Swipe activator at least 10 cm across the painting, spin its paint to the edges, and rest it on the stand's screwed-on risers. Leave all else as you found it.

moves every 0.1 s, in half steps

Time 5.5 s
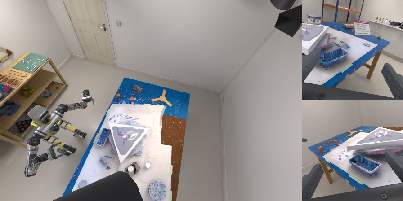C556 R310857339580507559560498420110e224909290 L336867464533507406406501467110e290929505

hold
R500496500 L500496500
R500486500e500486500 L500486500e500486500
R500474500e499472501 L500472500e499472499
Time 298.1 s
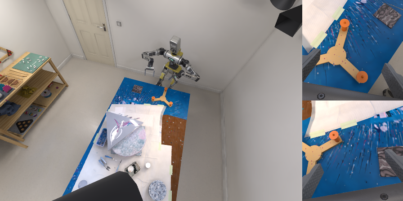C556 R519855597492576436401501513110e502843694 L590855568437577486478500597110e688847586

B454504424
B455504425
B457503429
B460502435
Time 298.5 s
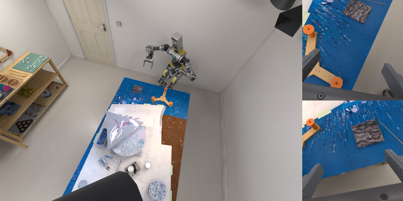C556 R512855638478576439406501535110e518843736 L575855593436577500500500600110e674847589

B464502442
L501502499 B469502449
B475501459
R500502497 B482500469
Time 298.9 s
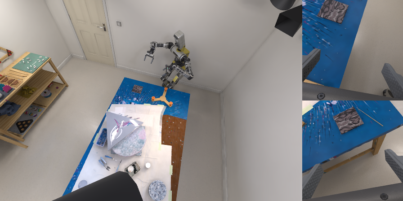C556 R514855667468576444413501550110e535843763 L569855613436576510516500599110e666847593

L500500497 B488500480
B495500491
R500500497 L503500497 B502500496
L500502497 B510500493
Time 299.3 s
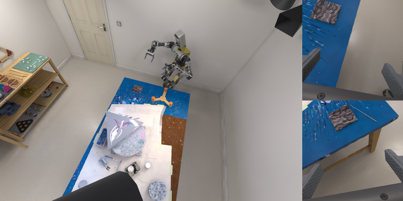C556 R514855673466576445415500553110e539843768 L567855617437576513520500598110e664847593

B517500486
B524500479
B531499473
B538498467
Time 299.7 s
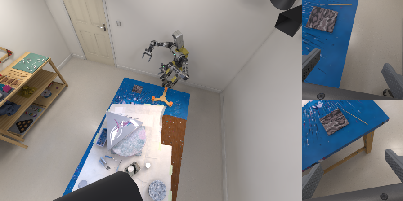C556 R502855677463576447419500558110e533843770 L552855617438576517526500597110e647847588

B544498461
R499502501 L497500503 B550498456
L499500501 B555498452
B559498449
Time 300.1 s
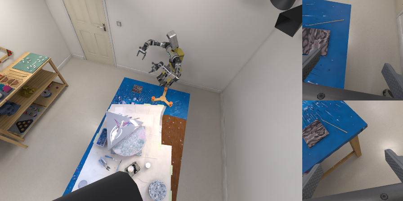C556 R478855688456576453427500568110e521843777 L519855623440576525538500592110e609847581

B563497446
R499500501 B566496443
B568496441
L499500501 B570496439
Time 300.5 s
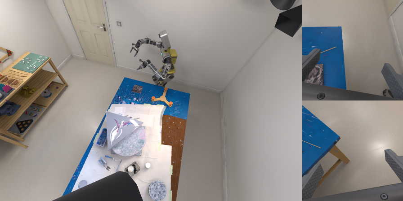C556 R447855708449576461440500580110e505843787 L477855636446577535554500584110e558847579

B570496439
L499500501 B570496439
B569496440
B567496441
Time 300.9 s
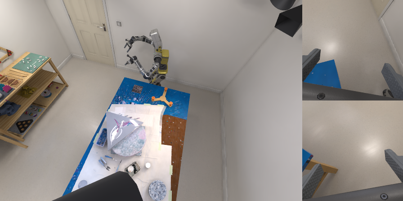C556 R420855734442576471456500590110e491843802 L435855658453577544569500573110e504847587

B565497444
B562497447
B557497450
B552498454
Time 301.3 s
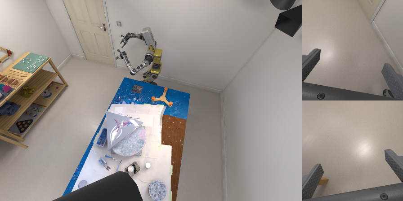C556 R399855761438576481472501596110e481843816 L402855684461577551580500560110e458847603

L503498500 B547498459
B541499465
B535499470
B528499475
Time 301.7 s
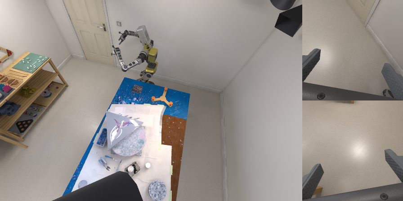C556 R388855782437576488483501598110e476843827 L382855705467577555586500551110e429847617

R500500497 B521499482
L503500497 B513500489
L501500496 B506500495
B503500500
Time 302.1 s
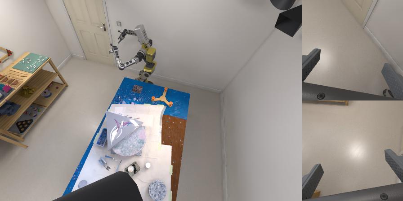C556 R385855789436576491487501599110e474843831 L376855712470577557588500547110e420847623

B506500505
B513501509
B519501513
B525500517
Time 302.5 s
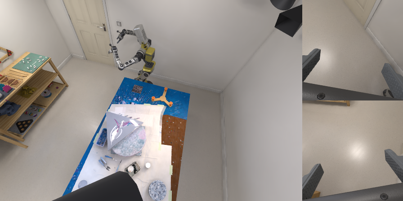C556 R378855787436576489484500599110e467843831 L371855710468576556587500550110e417847622

L500500500 B530500521
R499500499 B536501524
L499500499 B540501528
B545501531
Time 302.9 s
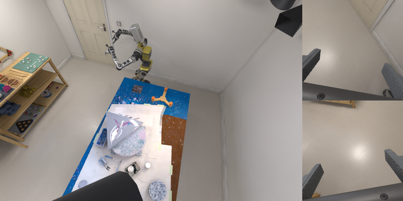C556 R359855782437576485477500597110e444843833 L358855705464576553583500556110e410847621

B549502534
B553502537
L499502499 B557502540
B561502543
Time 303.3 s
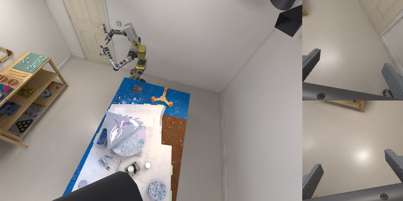C556 R331855772439576478466500594110e409843832 L338855695458576549576500565110e400847618

B564503545
B566503546
B568503547
R499500499 B570503549
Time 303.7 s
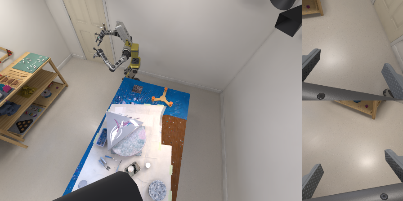C556 R297855756443576469453500588110e366843826 L315855680452576543566500575110e387847612

B571503550
B572503551
L501500499 B572504551
B572504550
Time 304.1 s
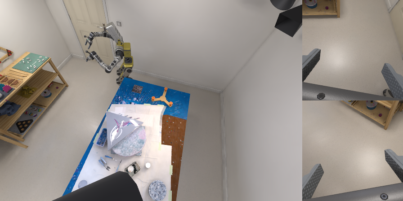C556 R262855731449576461440501580110e320843811 L293855660446576534554500584110e375847604

B572503550
B571503550
B570503549
B568503547
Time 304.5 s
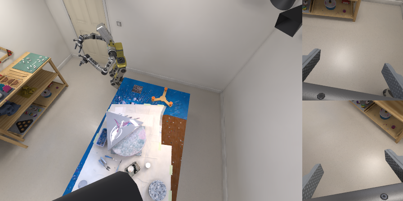C556 R233855703455576454428501570110e277843790 L274855637441576526540500592110e363847594

B565503545
B562503544
B559502542
B556502539
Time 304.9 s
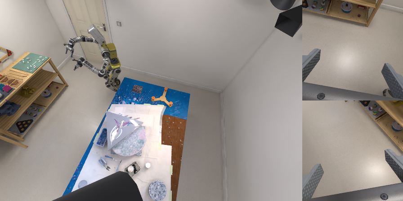C556 R211855673462577448419500559110e243843767 L260855614438576518527500596110e355847584

B552502536
R501500501 L500500500 B547501533
B542501530
B538501527
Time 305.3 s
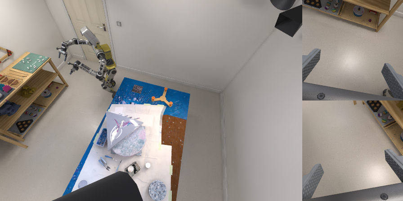C556 R197855650468576444414501551110e219843746 L252855595437576511517500599110e349847575

B533501523
L500500500 B528500519
B522500515
R500498503 L500498503 B517500512
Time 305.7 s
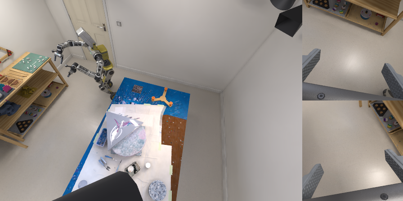C556 R189855635471577442411501545110e206843732 L248855584436577507511500599110e346847570

B511500508
B505500504
B503500502
B506500504
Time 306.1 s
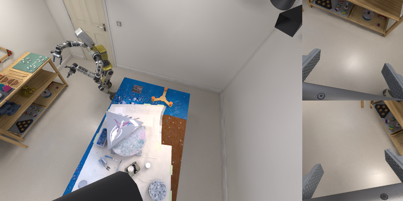C556 R188855631472576442410500544110e202843729 L247855581436576506509500600110e345847569

B512500508
L497502497 B518500512
B524501517
B530501521
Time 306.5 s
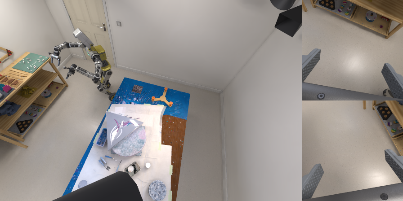C556 R184855623474576441409500540110e195843720 L245855575436576504506500600110e344847565

B535501524
B539501527
B544501531
L501500499 B549501534
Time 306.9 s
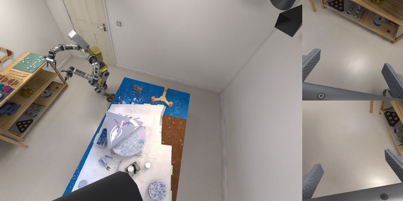C556 R177855601479576439405500533110e180843700 L242855559435576498497500600110e341847558

R500502497 B553501537
B556502539
B559503542
L501502499 B563503544
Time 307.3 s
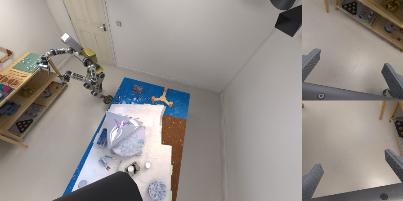C556 R170855570487576437402501521110e161843668 L239855535436576490485500599110e338847546

B566503546
B568503547
B569503549
B571503550
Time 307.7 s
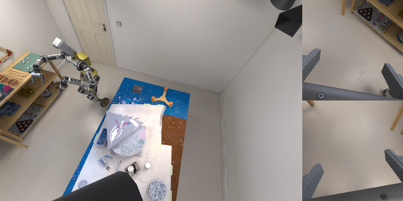C556 R166855531496576436400501507110e143843627 L240855507438576481471500596110e336847532

B572503551
B572503551
B572504551
B572504550
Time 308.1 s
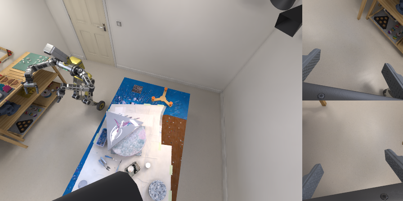C556 R169855489506576436400501491110e131843580 L245855477442576472456500590110e336847517

R501500499 B572503549
B570503549
B568503548
B565503546
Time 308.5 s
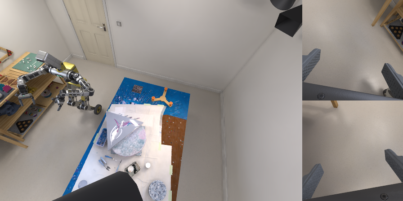C556 R177855449516576438403501476110e126843534 L255855449447576463443500582110e339847502

B563502544
B560502542
B556502540
B552502537
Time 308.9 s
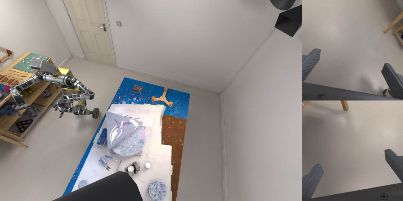C556 R190855417524577440407501463110e128843493 L267855426452577457433500574110e342847490

B549502534
B545501531
B539501527
R499498501 L499498501 B534501524
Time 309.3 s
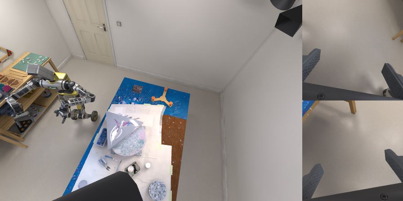C556 R202855393530577443411501455110e133843464 L277855410457577453426500567110e346847482

B529501520
B524500517
R499500501 L497500500 B518500513
B512500509
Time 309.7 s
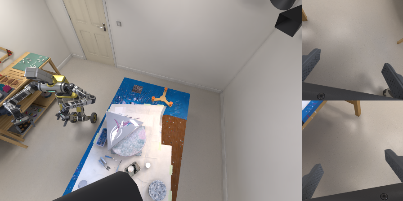C556 R209855381533577445414501450110e136843448 L283855402459577450423500563110e349847477

B507500505
B504500505
B508500514
B517500529
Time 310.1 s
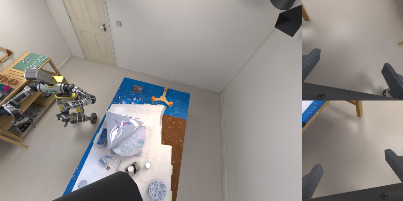C556 R212855378534576445415500448110e138843443 L286855401461576449421500561110e350847477

R503502497 L504502498 B527501545
B534502557
B539502565
R503500500 B540502567
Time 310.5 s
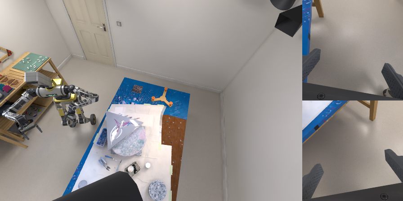C556 R238855364543576452425501434110e154843415 L307855398469576443412500548110e357847484

B538502564
L501500501 B533502557
B527502547
B518501532
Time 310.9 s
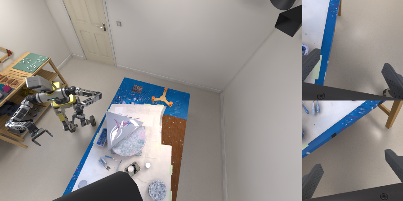C556 R268855353550577460437501422110e176843389 L330855399480576439405500531110e364847493

R497498500 L497500500 B509500515
R493498502 L496498499
hold
hold
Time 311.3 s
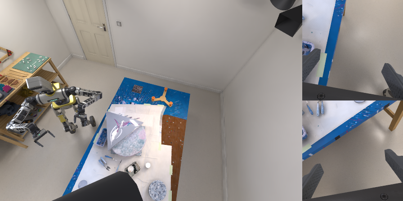C556 R272855352552576461439500420110e180843385 L333855400481576438404500529110e365847493

hold
hold
hold
B502500503
B507500511
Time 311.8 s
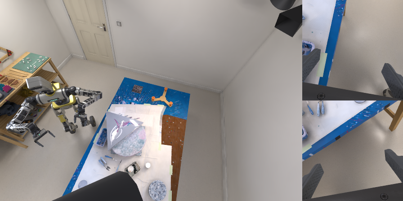C556 R273855352552576462440500420110e180843385 L334855400482576438404500528110e365847494

B513500522
R503502500 L503502500 B519501532
B525501541
R503500500 B530501550
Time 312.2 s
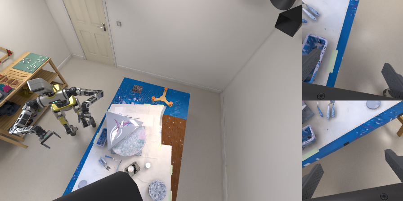C556 R292855348556576467449500414110e193843373 L347855403489576436402500518110e368847499

B534502557
R503500500 B538502564
L503500503 B541503570
B544503574
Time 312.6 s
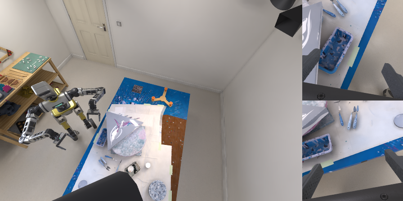C556 R329855348561576479467501405110e225843353 L371855412502576436400500497110e372847510

R501500501 B545503576
B546503578
B547504578
B546504577
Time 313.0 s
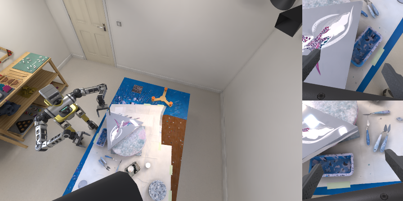C556 R371855356564576494491501400110e269843337 L397855429517576438404500474110e374847524

B544503575
B542502571
B539502566
B535502560
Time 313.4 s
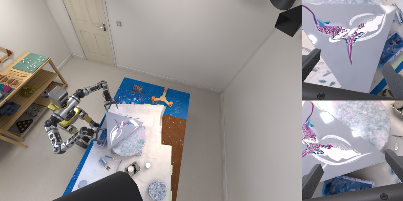C556 R405855372564577508512501401110e311843332 L415855449530576443411500454110e372847537

L500500500 B531502552
B526501544
R499500499 B521501535
L499500499 B515501526
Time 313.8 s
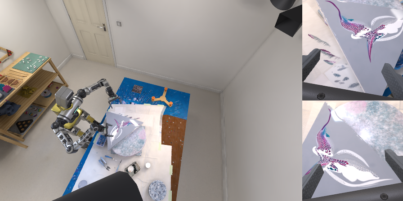C556 R424855385562577516525500403110e338843333 L424855463537576447418500443110e370847545

R499498499 B509500515
R497498497 L500500497
L498498496
R499500499
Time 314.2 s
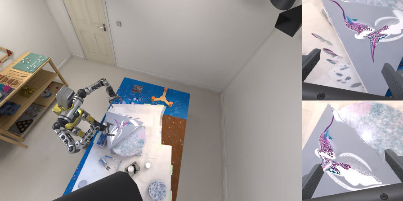C556 R426855387562576517526500403110e343843334 L425855464538576448419500442110e370847547

hold
hold
hold
R498502496500500500490 L500502500
R491508481503496494500 L506508500496506499500
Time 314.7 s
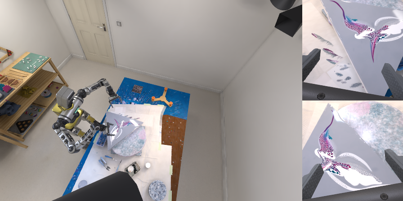C556 R426855386562576517526500404102e343843333 L425855464538576448419500442110e370847547

R482518461505490488480 L514518500490512496500
R473526444508486486500 L521526498484518493500
R467532433508484483483 L524532498481520494500
R465534426509484481500 L524534498481522494500
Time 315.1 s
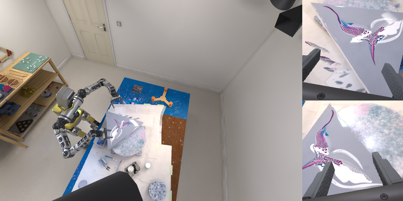C556 R420860375568568527535502406065e328851323 L429860464533569436412497452110e367851549

R463534425509482481482 L524534501480522492500
R463532425509482481500 L524534501480522492500
R463534425509482481482 L524534501481522491500
R463534425509482481500 L524534498481522491500
